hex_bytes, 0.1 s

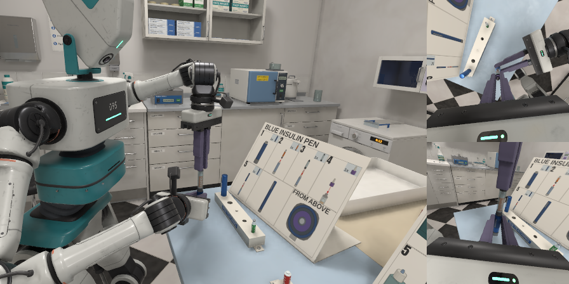R -28 398 722, 26 32 91, 96 0 -27, 19. L -25 298 730, 0 100 -1, -57 -1 -82, 12. Base. Camera 489, 1 30 95, 100 -4 0

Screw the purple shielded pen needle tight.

800800800800800800FFF8037FD8037FF7FDA97F1F800800800
